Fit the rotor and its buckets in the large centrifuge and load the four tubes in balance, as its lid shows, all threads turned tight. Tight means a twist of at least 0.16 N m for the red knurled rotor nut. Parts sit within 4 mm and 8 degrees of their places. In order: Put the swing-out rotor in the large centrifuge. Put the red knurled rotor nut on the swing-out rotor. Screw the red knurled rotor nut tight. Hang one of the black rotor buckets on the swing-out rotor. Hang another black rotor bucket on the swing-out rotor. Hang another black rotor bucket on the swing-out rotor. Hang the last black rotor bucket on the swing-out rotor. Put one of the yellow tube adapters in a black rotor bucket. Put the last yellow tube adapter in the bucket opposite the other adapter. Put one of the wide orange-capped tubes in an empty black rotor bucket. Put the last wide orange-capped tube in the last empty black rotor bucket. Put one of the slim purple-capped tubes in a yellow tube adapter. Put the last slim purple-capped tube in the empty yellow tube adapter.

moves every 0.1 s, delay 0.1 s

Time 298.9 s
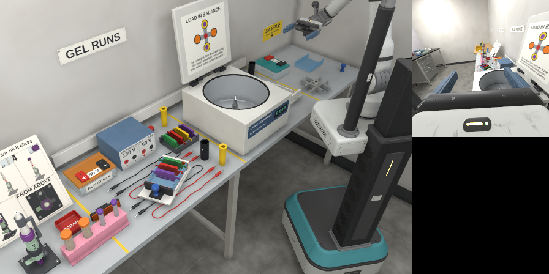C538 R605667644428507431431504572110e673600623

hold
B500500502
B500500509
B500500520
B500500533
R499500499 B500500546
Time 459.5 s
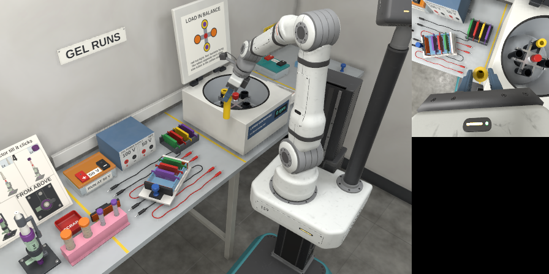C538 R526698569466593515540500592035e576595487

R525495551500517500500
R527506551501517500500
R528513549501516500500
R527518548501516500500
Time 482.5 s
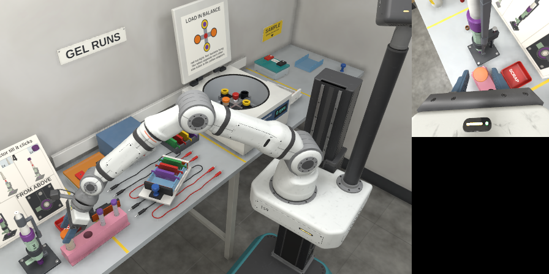C538 R389744436448583480464500593052e496643462

hold
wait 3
R500499500500500500497
hold
hold
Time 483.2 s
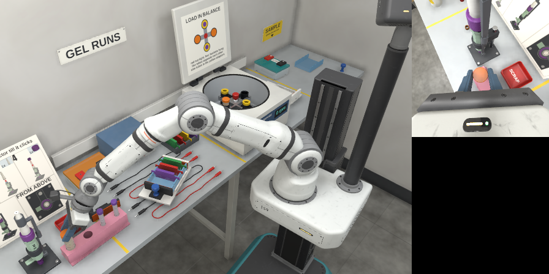C538 R389745436448583480464500593034e495644462

hold
R501492500
R501484500
R500473500
R500465501
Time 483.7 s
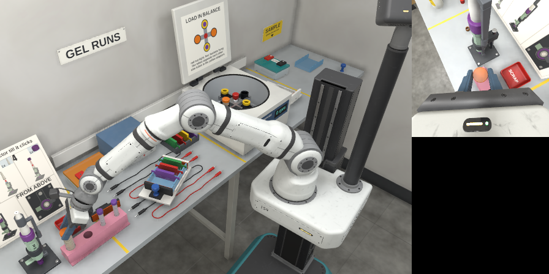C538 R389740436448583480464500593034e497641462

R504457507
R510454515500501500500
R517457526500502500500
R522464535500504500500
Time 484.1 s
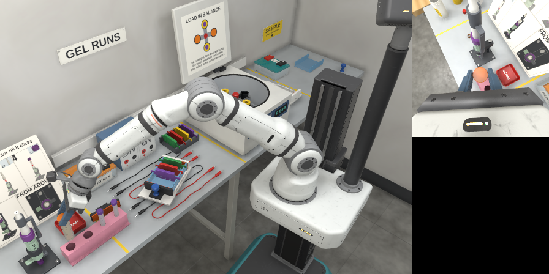C538 R391724439448583480464500593034e503633464

R526470541500506500500
R528474543500508500500
R529479545500509500500
R530482546500510500500
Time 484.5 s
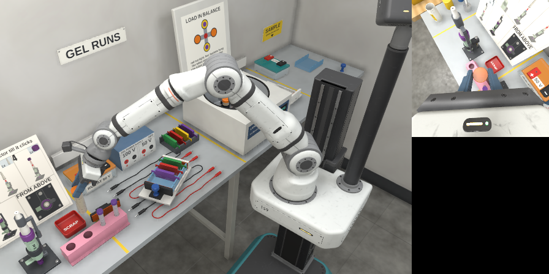C538 R402711455446583484472500596034e515619472

R531484547500511499500
R531486547500511499500
R532488547500512500500
R532490548501512500500
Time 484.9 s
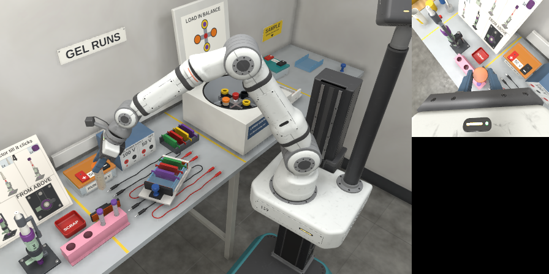C538 R417703478444583494490501599034e532607480

R533490548501511500500
R533492548500511499500
R533494548500512499500
R533494548500512500500
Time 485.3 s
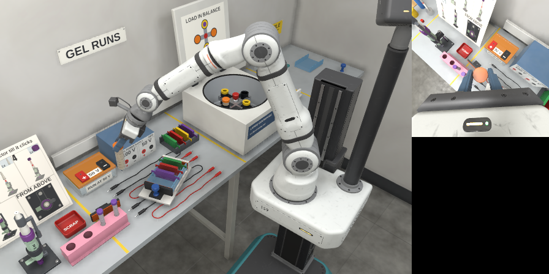C538 R429700496444583502504500600034e541603483

R534495547500511500500
R535496547500511500500
R535496547501511499500
R535496547501512499500
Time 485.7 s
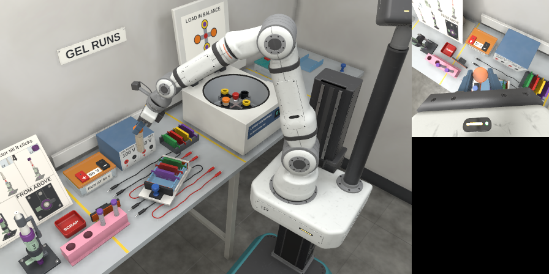C538 R446697518445583512523501597034e554599487

R535497547500512500500
R536498547500512500500
R536497547501511500500
R537497546501511499500
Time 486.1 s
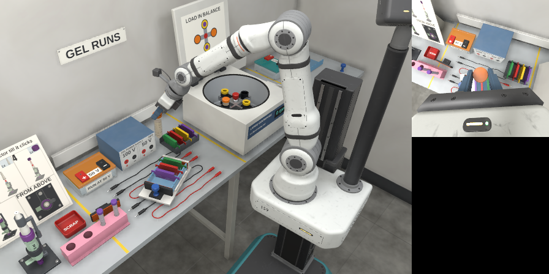C538 R460696536448583520537501593034e560597488

R537497546500512499500
R538498545500512500500
R538498545501511500500
R538497545501511499500
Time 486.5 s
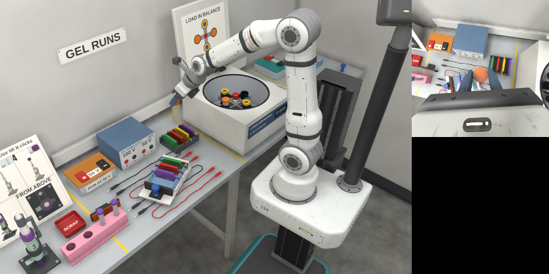C538 R476695555452583529552501585034e565597489

R538497545500512499500
R538498545500512500500
R539498545500512500500
R539499545501511500500
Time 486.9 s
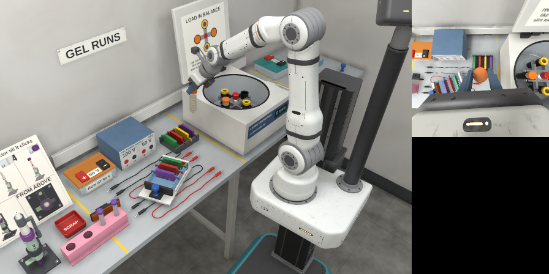C538 R492694574457583536566501575034e568597492

R539500545501511499500
R540500544500512499500
R540501544500512500500
R539502544501511500500
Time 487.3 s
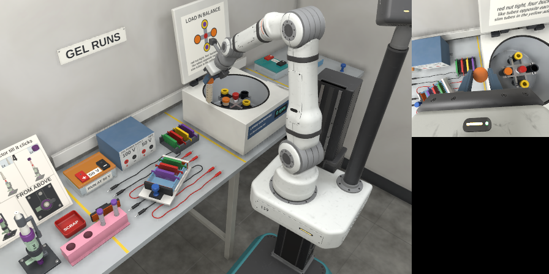C538 R510693592464583543577500563034e569597497

R539504544501511499500
R539505544500512499500
R539506544500511500500
R539509544500509500500
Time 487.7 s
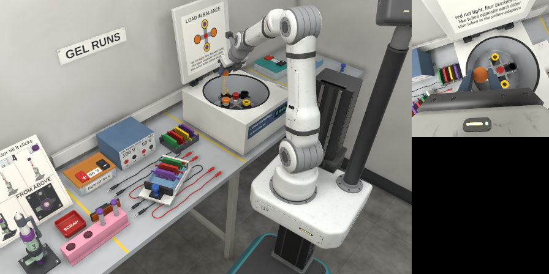C538 R527695611472583548587500550034e570600507

R538512543501508500500
R537515541501506500500
R532518536500504499500
R527520530500503499500
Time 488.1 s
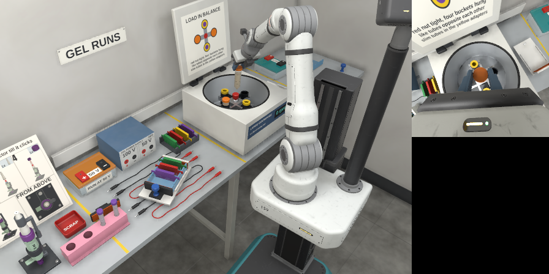C538 R543700629477583552592501539034e572605520

R516519519
R508515509
R502508502
hold
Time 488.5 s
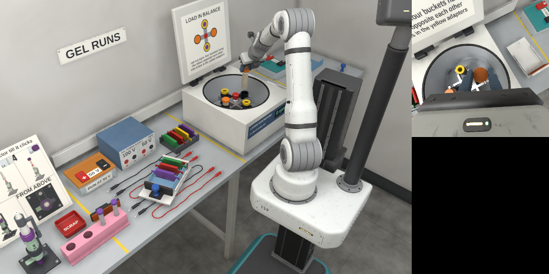C538 R551708638479583552593500537034e573610530

R500500500
hold
hold
R499502499
R499505499
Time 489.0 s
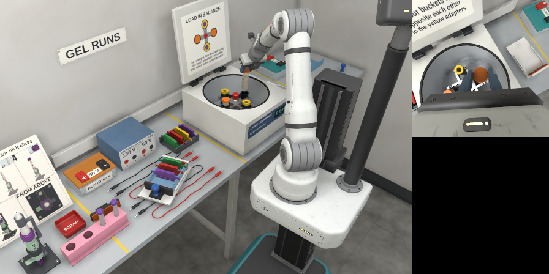C538 R551709638479583552593500537034e573610530

R500509499
R500513500
R500519500
R500526500
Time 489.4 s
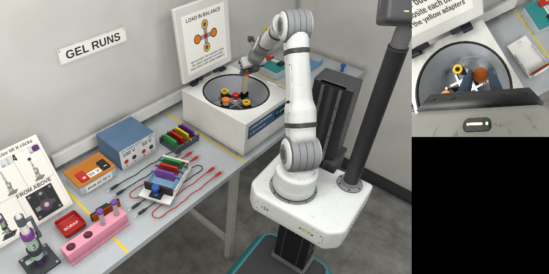C538 R551713638479583552593500537034e573611532

R500531500
R500532500
R500528499
R500523499500501500500
